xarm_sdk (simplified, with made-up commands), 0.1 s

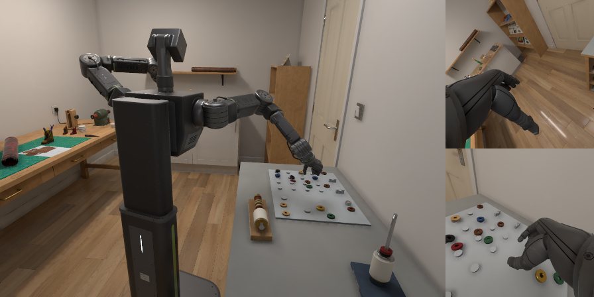R 365 -574 144, 38 19 -90, 45 -89 0, 23, tips 13 15 104, 13 64 105, 5 36 62, -8 34 55, -18 32 50. L 444 265 433, 0 0 -100, -100 0 0, 81, tips 13 10 103, 18 -89 104, 3 -89 105, -11 -90 102, -24 -88 86. Base. Camera -818 -605 626, 88 36 -31, 38 -92 2
right.set_servo_cartesian([365.0, -573.7, 144.2, -179.9, -25.5, 26.6])
right.set_gripper_position(242)
right.move_thumb(12.8, 14.6, 104.4)
right.move_index(12.6, 64.0, 105.3)
right.move_middle(5.1, 36.3, 62.3)
right.move_ring(-7.9, 33.7, 55.2)
right.move_little(-18.0, 32.5, 50.0)
left.set_servo_cartesian([443.5, 265.2, 432.6, 179.9, 0.0, -89.9])
left.set_gripper_position(850)
left.move_thumb(12.6, 10.3, 103.3)
left.move_index(17.8, -89.0, 104.3)
left.move_middle(3.4, -89.5, 105.3)
left.move_ring(-10.6, -90.1, 102.1)
left.move_little(-23.7, -87.8, 85.8)
base.move(0.0, 0.0, 0.0)

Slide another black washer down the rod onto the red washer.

right.set_servo_cartesian([429.8, -536.0, 139.0, -180.2, -25.9, 37.7])
right.set_gripper_position(246)
right.move_thumb(13.1, 14.1, 104.5)
right.move_index(12.5, 64.5, 105.5)
right.move_middle(5.0, 36.4, 62.1)
right.move_ring(-8.0, 33.6, 55.1)
right.move_little(-17.8, 32.5, 49.7)
left.set_servo_cartesian([443.4, 265.2, 432.7, 180.0, -0.1, -89.9])
base.move(-0.2, -0.1, 0.0)
